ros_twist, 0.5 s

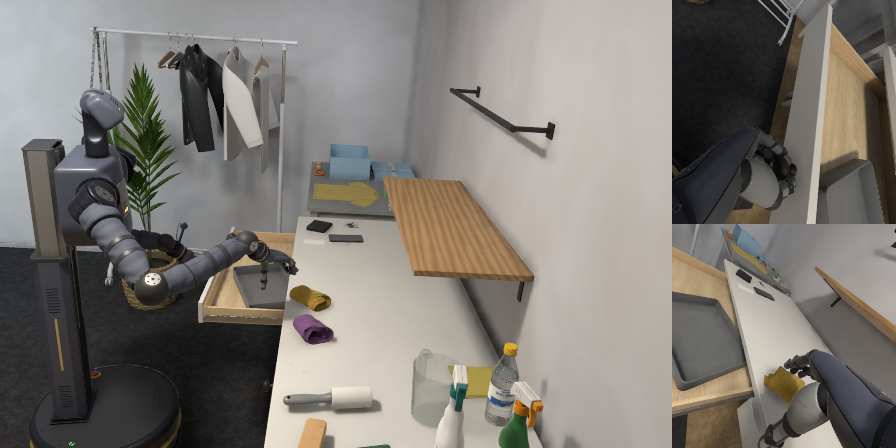R 610 -214 209, 16 13 -98, 77 61 20, 96, tips 15 -10 124, 21 104 125, 4 103 125, -12 104 122, -28 102 103. L 401 263 30, 89 -36 -29, -7 -72 69, 16, tips 15 -32 123, 21 -63 124, 3 -64 125, -13 -62 122, -27 -63 110. Base. Camera 442 -1902 1042, 19 92 -35, 98 -18 6

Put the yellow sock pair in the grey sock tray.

right_twist: {linear: {x: 0.109, y: 0.017, z: -0.022}, angular: {x: -0.09, y: 0.12, z: 0.01}}
right_gripper: {position: 0.096}
right_thumb: {thumb_x: 0.000, thumb_y: -0.006, thumb_z: -0.002}
right_index: {index_x: 0.000, index_y: 0.002, index_z: -0.002}
right_middle: {middle_x: 0.000, middle_y: 0.007, middle_z: 0.000}
right_ring: {ring_x: 0.000, ring_y: 0.006, ring_z: -0.001}
right_little: {little_x: 0.000, little_y: 0.003, little_z: -0.002}
left_twist: {linear: {x: 0.000, y: 0.000, z: 0.000}, angular: {x: 0.00, y: 0.00, z: 0.00}}
left_gripper: {position: 0.001}
left_thumb: {thumb_x: 0.000, thumb_y: 0.000, thumb_z: 0.000}
left_index: {index_x: 0.000, index_y: 0.000, index_z: 0.000}
left_middle: {middle_x: 0.000, middle_y: 0.000, middle_z: 0.000}
left_ring: {ring_x: 0.000, ring_y: 0.000, ring_z: 0.000}
left_little: {little_x: 0.000, little_y: 0.000, little_z: 0.000}
cmd_vel: {linear: {x: 0.000, y: 0.000}, angular: {z: 0.000}}
